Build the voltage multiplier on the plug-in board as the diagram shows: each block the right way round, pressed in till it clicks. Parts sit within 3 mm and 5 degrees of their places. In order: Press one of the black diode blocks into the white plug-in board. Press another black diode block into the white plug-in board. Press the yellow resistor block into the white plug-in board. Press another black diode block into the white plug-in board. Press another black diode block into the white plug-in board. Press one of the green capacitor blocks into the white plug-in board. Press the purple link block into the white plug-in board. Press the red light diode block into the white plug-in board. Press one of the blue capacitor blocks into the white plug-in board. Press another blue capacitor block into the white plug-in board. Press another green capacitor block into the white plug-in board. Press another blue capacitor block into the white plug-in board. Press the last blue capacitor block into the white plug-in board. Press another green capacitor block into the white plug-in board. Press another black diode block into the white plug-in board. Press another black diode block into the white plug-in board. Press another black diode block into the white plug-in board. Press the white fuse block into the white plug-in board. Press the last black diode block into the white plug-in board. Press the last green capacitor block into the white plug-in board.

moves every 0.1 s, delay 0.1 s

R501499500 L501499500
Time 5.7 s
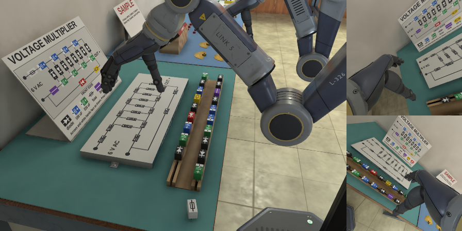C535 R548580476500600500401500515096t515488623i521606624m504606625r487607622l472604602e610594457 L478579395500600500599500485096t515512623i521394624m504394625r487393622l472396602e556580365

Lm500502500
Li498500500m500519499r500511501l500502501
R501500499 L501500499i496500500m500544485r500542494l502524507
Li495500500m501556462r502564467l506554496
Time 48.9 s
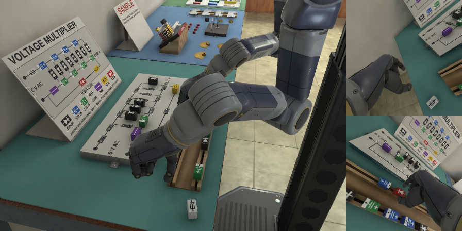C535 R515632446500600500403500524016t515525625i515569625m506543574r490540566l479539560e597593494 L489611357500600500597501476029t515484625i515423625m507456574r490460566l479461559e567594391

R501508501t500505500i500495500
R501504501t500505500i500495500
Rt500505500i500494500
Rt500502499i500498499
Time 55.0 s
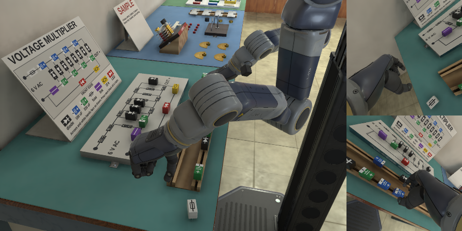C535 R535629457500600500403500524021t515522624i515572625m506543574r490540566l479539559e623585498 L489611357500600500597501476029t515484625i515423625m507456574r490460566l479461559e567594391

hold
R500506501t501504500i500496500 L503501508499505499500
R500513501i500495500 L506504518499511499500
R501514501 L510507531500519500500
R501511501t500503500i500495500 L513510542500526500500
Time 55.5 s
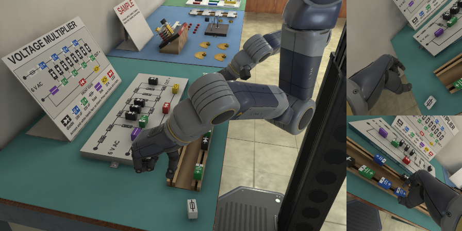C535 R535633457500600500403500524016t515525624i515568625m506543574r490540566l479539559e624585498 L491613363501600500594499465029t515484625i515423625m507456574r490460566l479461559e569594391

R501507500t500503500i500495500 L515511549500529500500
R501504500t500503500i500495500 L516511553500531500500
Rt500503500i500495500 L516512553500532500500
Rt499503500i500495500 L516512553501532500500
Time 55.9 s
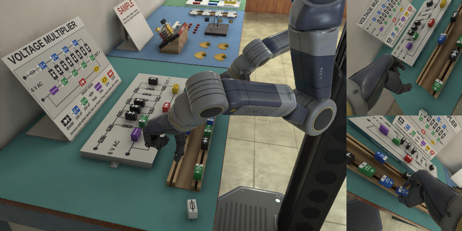C535 R535636457500600500403500524010t515528624i515563626m506543574r490540566l479539559e624585498 L498618385500600499568499427029t515484625i515423625m507456574r490460566l479461559e579593389

Rt500504500i501495500 L516512553501532500500
R501498500t499500500i500498499 L516512553500532500500
R501489500t501505499i501493498m500500499r500500499l500500499 L517509553500532500500
R499478501t501510497i502489496m500500497r500500497l500500498 L516507552501532500500
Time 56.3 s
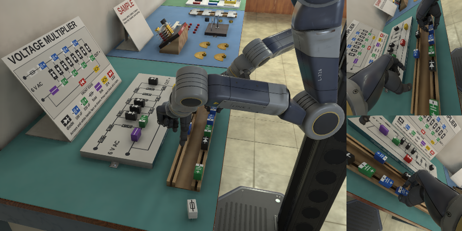C535 R535635457500600500403500524009t515529625i516561626m506543574r490540566l479539559e624585498 L505623408500600498525499403029t515484625i515423625m507456574r490460566l479461559e581592385

R493473505t501514496i502487496l501500497 L514510548501529500500
R485474509m500500497r500500497 L512513541501525500500
R472481516t501514496i502487496m500500497r500500497l501501497 L510510530501518500500
R460488522m500500497r500500497 L506505519500511500500
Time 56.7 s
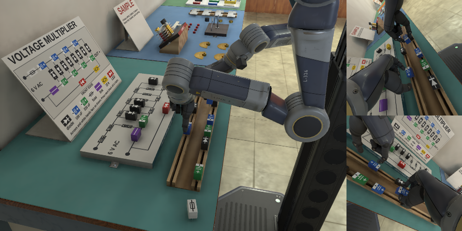C535 R530624460500600500403500524007t515530624i516560625m506543571r490540563l479539557e621586497 L511628428499600499483499401029t515484625i515423625m507456574r490460566l479461559e575593384

R454494525m500500497r500500497l500500498 L503501509500506500500
R452498527m500500497r500500497l500500498 L501500502
R451499527
R451499527t502513496m500500497r500501497l500501498
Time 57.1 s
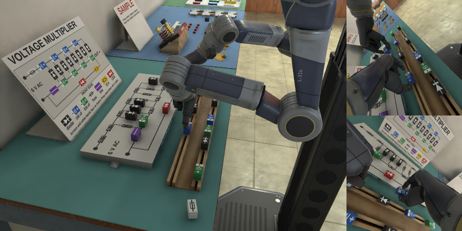C535 R509622472500600500403500524007t515530624i516560626m507544567r490540559l479539554e607592492 L512629432499600499475499403029t515484625i515423625m507456574r490460566l479461559e572593385

R451499528
R451498528m500500497
R451499528m500501498r499501499l500501499
R452500527
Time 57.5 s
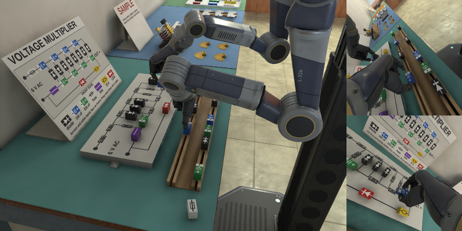C535 R486622484500600500403500524007t515530624i516560626m507544564r490541557l479540552e588594491 L512629432499600499476499403029t515484625i515423625m507456574r490460566l479461559e572593385

R456505525
R462511522m500501499r500501499l500501499
R473515515
R484516509
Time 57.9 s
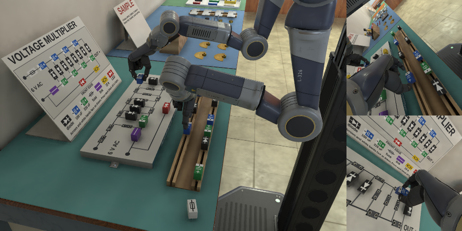C535 R467625495501600500403501524007t515530624i516560626m507545563r490542556l478542551e570592494 L512629432499600499476499403029t515484625i515423625m507456574r490460566l479461559e572593385

R494512504
R499507501
hold
hold
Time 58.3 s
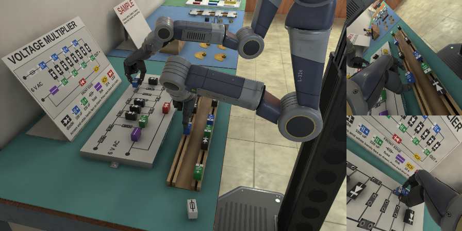C535 R464630497500600500403500524007t515530624i516560626m507545562r490542556l478542551e567591495 L512629432499600499476499403029t515484625i515423625m507456574r490460566l479461559e572593385

hold
hold
hold
R501499499
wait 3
R501500500500501501500t503513496r500501500
R501500500499502502500
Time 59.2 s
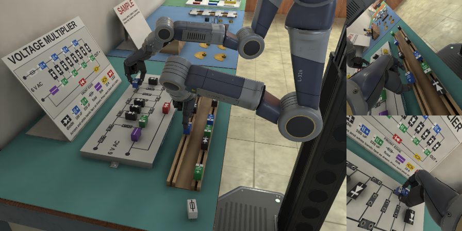C535 R464630496500600500403500524007t515530624i516560626m507545562r490542556l478542551e567591494 L512629432499600499476499403029t515484625i515423625m507456574r490460566l479461559e572593385

R501502499499502502500
R501504499
R501505500
R501505500
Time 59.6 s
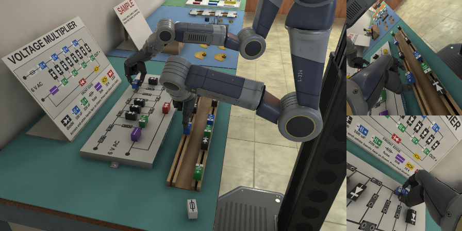C535 R464631496498600499403498526007t517530624i516560626m507545562r490543556l478542551e568591494 L512629432499600499476499403029t515484625i515423625m507456574r490460566l479461559e572593385

R501506500
R501506500
R501505500
R501504499
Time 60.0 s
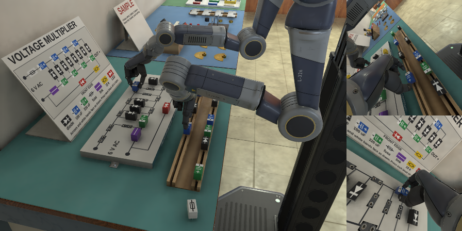C535 R464634497498600499403498526007t516530624i516560626m507545562r490543556l478542551e569591494 L512629432499600499476499403029t515484625i515423625m507456574r490460566l479461559e572593385

R501503499500501500500
hold
R501502499500500500500
hold
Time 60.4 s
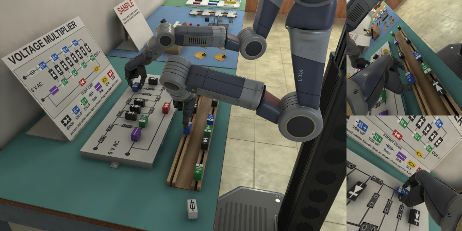C535 R464635497497600500404498527007t516530624i516560626m507545562r490543556l478542551e569591494 L512629432499600499476499403029t515484625i515423625m507456574r490460566l479461559e572593385

hold
R501501499t501506499i501493498 L500509500t500494500i500505500
R501500499t500499500i500499500 L500517499501499499500
R501499499t500498500i500501500 L501516499i500505500
R501497499t500497500i500503500 L501510499t500495500i500505500
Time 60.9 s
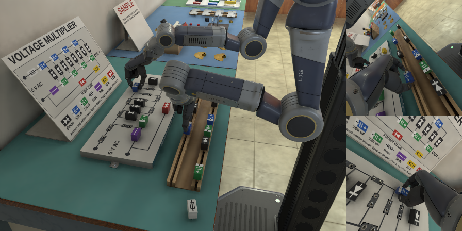C535 R464635497497600499404497527008t516529624i516560626m507545562r490543556l478542551e569591494 L512633432500600500476500403023t515480625i515427625m507456574r490460566l479461559e573593385

R501489499t500497500i499504500 L501505500t500496500i500505500
R503480500500501500500t500493500i499510499m500500502r500499502l500499501 L501501500t500499500i500501500
R510478503500506500500t500488500i500515499m500497504r500500504l501497503 Lt500495499i500505499m500500499
R519481507500512499500t500491500i500512499m500498508r500499504l500499504 L501498500t500490498i501510498m500500497r500500497l500500498
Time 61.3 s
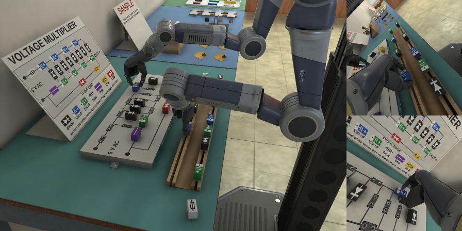C535 R464630496498600499404498527015t516525624i515566626m507545563r490543556l478542551e569591494 L512636432500600500477500403019t515478625i515429626m507456574r490460566l479461559e573593384

R533487511500521499500i500507500m500498508r500497504l500499503 L501489500t501486496i502514496l501500497
R546493515500529499500m500500506r500497504l500499506 L500478500500499500500m500500497r500500497
R555497518500534499500m500501504r500499504 L496473500500494500500t501485497i502515497m500500497r500500497l501499497
R558499520500537498500r500500504 L491473500500486500500m500500497r500500497
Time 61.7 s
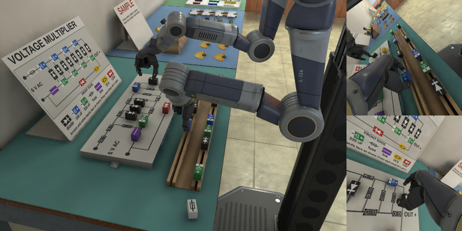C535 R478625501498600500416499555029t516517624i515578625m507543572r490540562l478540555e578593492 L511631432500600500477500403018t515476624i515431625m507456571r490460563l479461557e573593385

R559500520500538498500r500500502 L484480501500475500500m500500497l500500498
R559501520500539499500r500500502l501500501 L477488501500466500500m500500497r500500497l500500498
R559503520500538500500 L473494501500460500500
R558505520500537499500 L472498501500457500500m500500497r500499497l500499498
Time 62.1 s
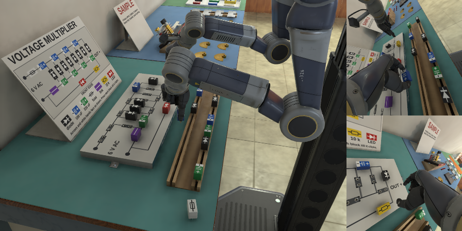C535 R504624510499600500460500592029t516516624i515578625m507544574r490540565l478539559e591594491 L504622432501600500513500401018t515476625i515430626m507456568r490460560l479460554e573593385

R554508518500535499500 L471499502500456501500
R547509516500531499500 L471500501500456501500m500500497l500499498
R535508512500523499500 L471500501500457501500m500499498r499499499
R522506507500514499500 L471500502500457501500
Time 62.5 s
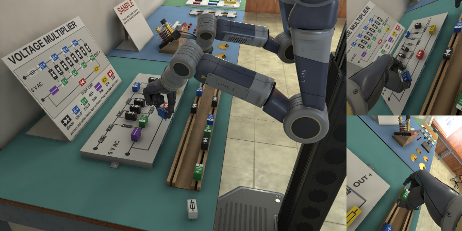C535 R527627517499600500511500599029t516516624i515578625m507544574r490540566l479539560e602593490 L491621432501600500572500430017t515476625i515430626m507456565r491459557l478459552e575593383

R511503503500507499500 L470500502499456501500
R504501501 L471500502499456501500t502485496m500499499r500499499l500499500
L471499502500456501500
L471499501500456500500
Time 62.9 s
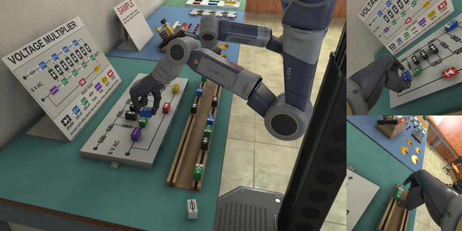C535 R533629519500600500524500597029t516516624i515578625m507544574r490540566l479539560e604592489 L478622433500600500599500490018t515476625i515430626m507455563r490458556l478459551e565594387

L471499501499456500500e459493536
L471499501499456500500
L471499502500456500500
L471500501500457501500
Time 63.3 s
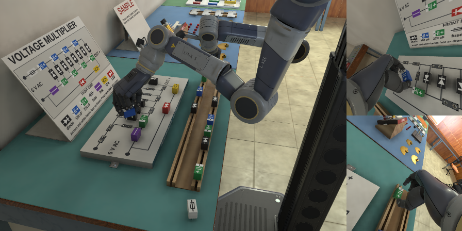C535 R533629519500600500524500597029t516516624i515578625m507544574r490540566l479539560e604593489 L464622434500600500584500554018t515476624i515430626m507455562r490458556l478458551e548591402

L474506501500460501500
L477512501500465500500
L484515500500475500500
L491515499500484500500
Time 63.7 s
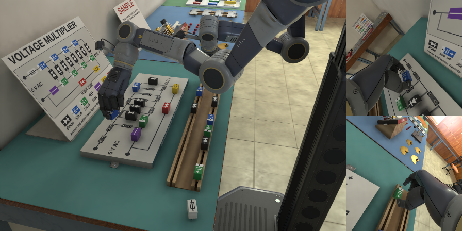C535 R533629519500600500524500597029t516516624i515578625m507544574r490540566l479539560e604593489 L452624435500600500538500593018t515476624i515430626m507455562r490458556l478458551e529578418

L497512499500492500500
L500507499
hold
hold
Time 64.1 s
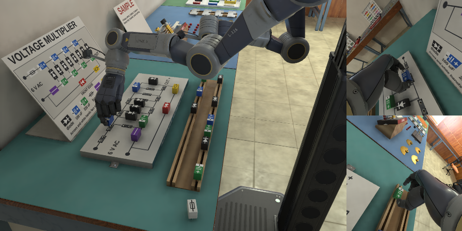C535 R533629519500600500524500597029t516516624i515578625m507544574r490540566l479539560e604592489 L449630435500600499523501597018t515476624i515430626m507455562r490458556l478458551e523573421

hold
L501500500t501486497i502515496r500499500
L501500500499501500500
L501501500498501500500
L501503500
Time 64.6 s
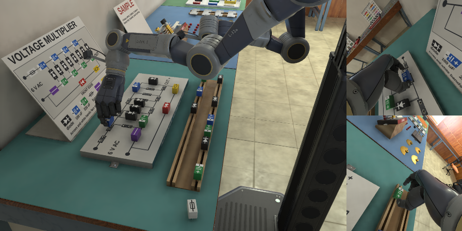C535 R533629519500600500524500597029t516516624i515578625m507544574r490540566l479539560e604592489 L449630435500600499524501597018t515476624i515431626m507455562r490457556l478458551e523573421

L501504500
L501505499
L501505499
L501505499
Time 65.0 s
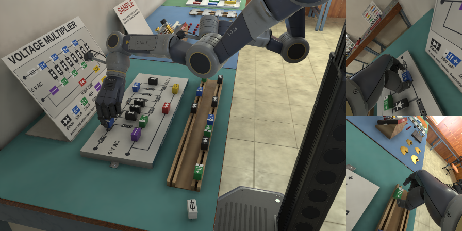C535 R533629519500600500524500597029t516516624i515578625m507544574r490540566l479539560e604592489 L449632435500600498524502597018t515476624i515431626m507455562r490457556l478458551e523572422

L501504499
L501504499
L501503499
hold
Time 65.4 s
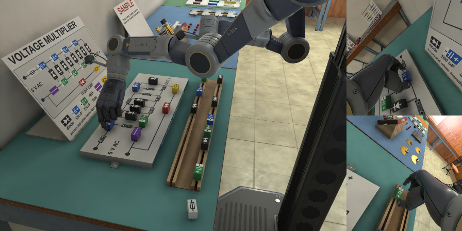C535 R533629519500600500524500597029t516516624i515578625m507544574r490540566l479539560e604592489 L449634435500600498524502597018t515476624i515431626m507455562r490457556l478458551e522572422

hold
R500509499t500504500i500496500 L501500499t501489498i501511498
R500517499 Lt500496499i500504499
R501515499t500504500i500495500 L501499499t500501500i500499500
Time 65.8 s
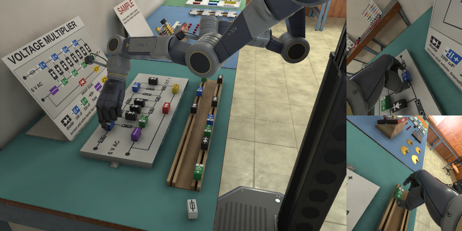C535 R533631519500600500524500597029t516517624i515577625m507544574r490540566l479539560e604592489 L450634435500600498524502597018t515476624i515431626m507455562r490457556l478458551e522572422

R501510499t500503500i500496500 L501497499t500502500i500498500
R501505499t499503500i499496500 L501489499t500503500i500497500
Rt499503500i499496500 L503480500t500504500i500496500
Rt500503500i500495500 L510479501500505500500t500506500i500494500m500501505r500502503l501502502
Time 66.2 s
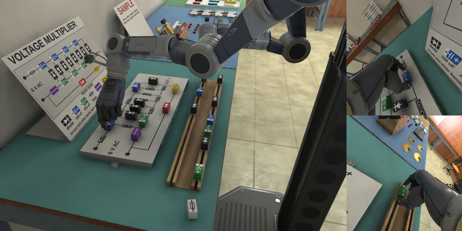C535 R533636519500600500524500597021t516521624i515572625m507544574r490540566l479539560e605592489 L449633435500600498524502597022t515479625i515428626m507455562r490457556l478458551e523572421

Rt500501500i500498500 L519482501501511500500t500504500m500502507r500501503l500501503
Rt500506499i501493498m500500499r500500498l500501498 L532488502501517500500m500501508r500502507l501502505
R501498499t501512498i502488497m500500497r500500497l500500497 L543494503501523500500m499501507r500500504l500501503
R501490499t501513497i502487497l501500497 L551498504501528500500r500500504l500500502
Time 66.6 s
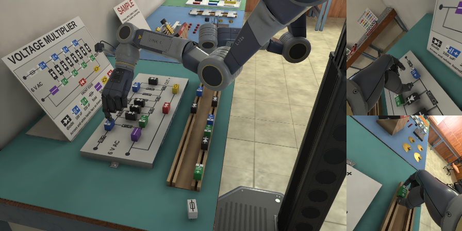C535 R533636519500600500524500597020t515522624i515570625m507544574r490540566l479539560e605592489 L458625436500600499539501592029t515484625i515423626m507456569r490458560l478460554e533581417

R501480499500499500500t501514497m500500497r500500497l501500497 L556499504501531499500m500500503r500500502l500500502
R498474499500494500500t501514497i501487497m500500497r500500497 L558500505500532499500r500500502
R495473497501488500500m500500497l500500498 L558500505500532500500r500500502
R490479495501478500500m500500497r500500497l500500498 L558500505500532500500r500500502l500500502
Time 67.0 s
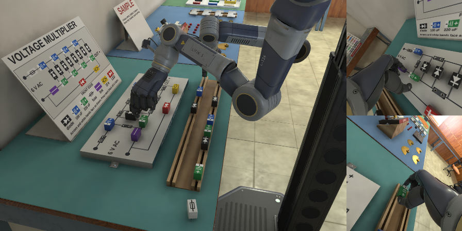C535 R533628519500600500520500598018t515523624i515569625m507544570r490540562l479539556e605592489 L481624438500600500576500565029t515484625i515422626m506457574r490459564l478460557e554593399

R485487493500467500500 L558500505500532500500r500501501
R482493491500461500500m500500497r500501497l500501498 L558502506500531499500r500501501
R481497491500458500500 L558504506500531499500l501501501
R481500491500456500500m500500497l500501498 L554507505500530500500
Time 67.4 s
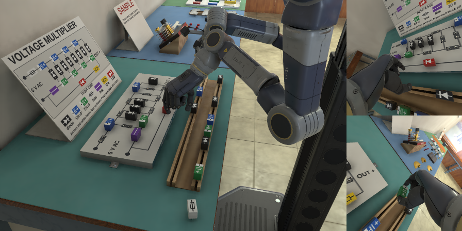C535 R526622516500600500475500597018t515523624i514569625m507544566r490540559l479539554e609591489 L507625440500600500598500521029t515484625i515422626m507456574r490459566l478460559e570593378

R481500490500456501500m500501498r499501498 L548509504501526500500
R481500490500456501500 L536508503501520499500
R480499491500456501500 L523506502500513499500
R479500491499457501500m500500499r500502499l500501499 L512503501500506500500
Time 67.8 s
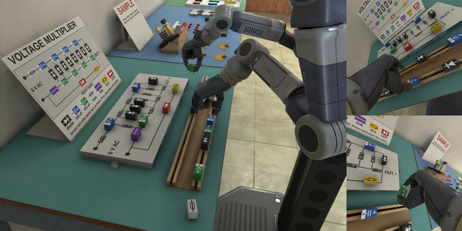C535 R518622512501600500420501560019t515523624i514569625m507545563r490541557l479540552e614590489 L528628442500600500598500481029t515484625i515422626m507456574r490460566l479461560e577588362

R479500491499457501500 L504501500500502500500
R480500491499456501500
R480499491500456501500
R480499491500456501500
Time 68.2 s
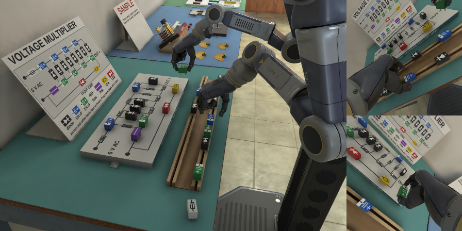C535 R509622508501600500400501497019t515523624i514569625m507545563r490543556l478541551e604592488 L531629442500600500597500476029t515484625i515422626m507456574r490460566l479461560e578587360

R481499491500456500500
R481499491500456500500
R481500491500456500500 L501500500
R482504492500459500500
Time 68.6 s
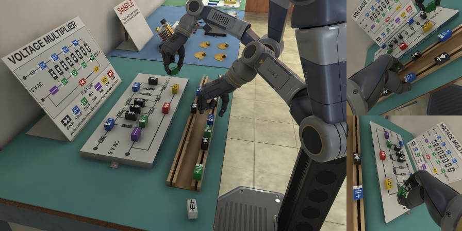C535 R499622504500600500424500435019t515523624i514569625m507545563r490543556l478541551e580594489 L531629442500600500597500476029t515484625i515422626m507456574r490460566l479461560e578587360

R484510493500464500500
R489514494500473501500
R493515496500482501500
R497512498500491500500
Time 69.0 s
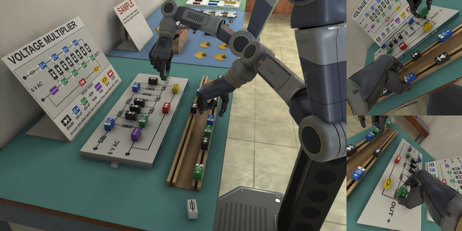C535 R492626501500600500468500405019t515523624i514569625m507545563r490543556l478541551e562589493 L531629442500600500597500476029t515484625i515422626m507456574r490460566l479461560e577587360

R500508499
hold
R501501500
hold
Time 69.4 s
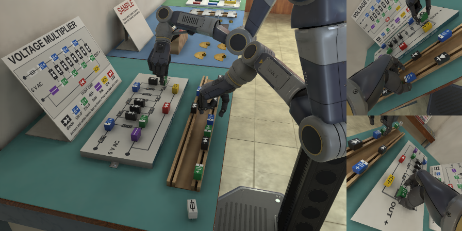C535 R491630501500600499476500403019t515523624i514569625m507545563r490543556l478541551e560588494 L531629442500600500597500476029t515484625i515422626m507456574r490460566l479461560e577587360

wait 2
R501500499
R501501498501499500500
R501502498
R501504499
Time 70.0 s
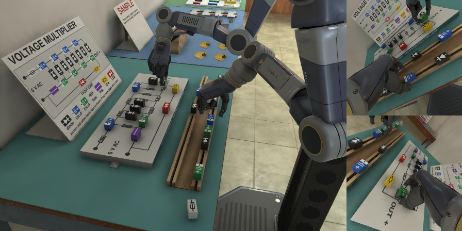C535 R491631500500600500477500403019t515523624i514569625m507545563r490543556l478541551e560588494 L531629442500600500597500476029t515484625i515422626m507456574r490460566l479461560e577587360

R501505500
R501505500
R501505500
R501505500
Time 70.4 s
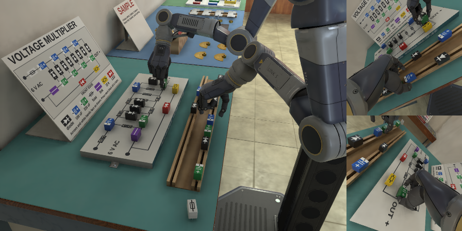C535 R491633500500600500477500403019t515523624i514569625m507545563r490543556l478541551e561588494 L531629442500600500597500476029t515484625i515422626m507456574r490460566l479461560e577587360

R501505500
R501504500
R501503499
hold
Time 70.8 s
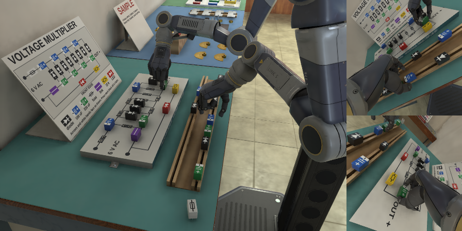C535 R491635500500600500477500403019t515523624i515569625m507545563r490543556l478541551e561588494 L531629442500600500597500476029t515484625i515422626m507456574r490460566l479461560e577587360

hold
R500501500t500511498i502489498 L500506500t500497500i500503500e497500498
R501500500t500505499i501495499 L501513500t500495500i500506500
R501499500t500499500i500501500 L501514500t500495500
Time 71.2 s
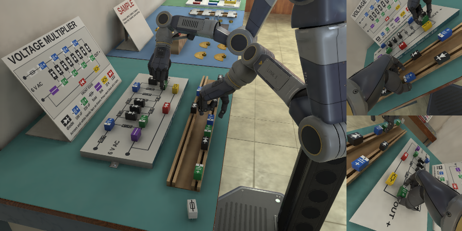C535 R491635500500600500477500403019t515523624i515569625m507545563r490543556l478541551e561588494 L531631442500600500597500476028t515483625i515424626m507456574r490460566l479461560e577587360

R501497500t500498500i500502500 L501512499t500495500i500506500
R501489500t500497500i500503500 L501508500t500495500i500506500
R502480499t500496500i500503500 L501504500i500506500
R508478497t500496500i500505500m500499504r500498504l500499503 Lt500495500i500507500
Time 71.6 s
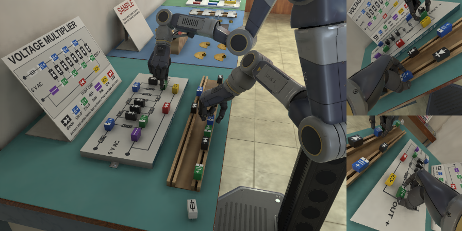C535 R491632500500600500477500403023t515520624i515572625m507545563r490543556l478541551e561588494 L531636442500600500597500476018t515477625i515431626m507456574r490460566l479461560e577587359

R516481495m500499506 Lt500495500i500507500
R528488492t500498500i500503500r500498507l501498506 Lt500495500i500507500
R538494489m499500506l500499504 Lt500495500i501507500
R544500487m499500506l500500502 Lt500495500
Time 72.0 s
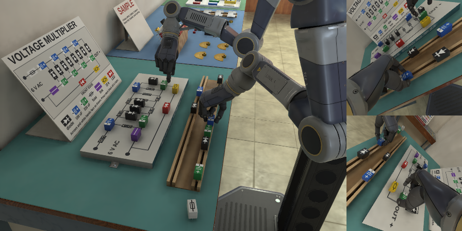C535 R500625498500600501477501403028t515517624i515577625m507544568r490541561l478540555e566590492 L531636442500600500597500476009t515472625i515438626m507456574r490460566l479461560e577587359

R546504487r500500502l500500502 Lt500497499i501506498
R544507488m500500503r500500502l501499502 Lt501492497i502511496m500500498r500500498l500499498
R538508489r500500502l501499503 L501498500t501487496i502515494m500500497r500500497l501500497
R527508492r500500502 L501489500t501486496
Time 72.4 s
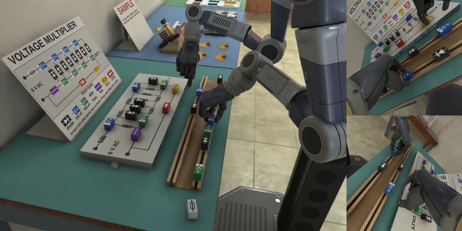C535 R520627492500600501477501403029t515517624i515577625m506543574r490541565l478539558e586594489 L531636442500600500597500476007t515471624i516440626m507456573r490460565l479461559e577587359

R518506495 L500478500m500500497r500500497l501500497
R509503497 L493473501m500500497r500500497
L483473502m500500497l500500498
L469480505m500500497r500500497l500500498
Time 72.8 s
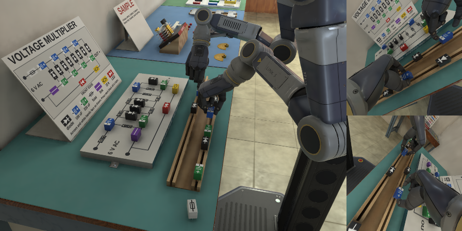C535 R526629490500600501477501403029t515517624i515577625m506543574r490541566l479539560e596594488 L529626443500600500597500476007t515471624i516441625m507456569r490460562l479461555e577588360

L457488507
L450494508m500500497r500500497l500499498
L447497508
L446499508m500500497r499499498l500499498
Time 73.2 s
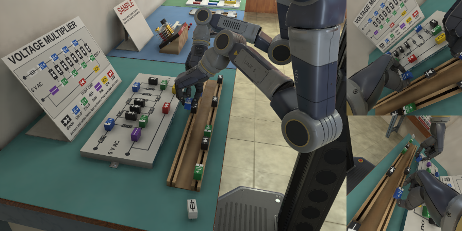C535 R526629490500600500477500403029t515517624i515577625m506543574r490541566l479539560e596594488 L509622446501600500597499476007t515471624i516441625m507456566r491460559l479460553e574592372

R501499500500501501500 L447499508
L447499509
R501499499500500500500 L446500508m500499498r500499499l500499499
L446500508
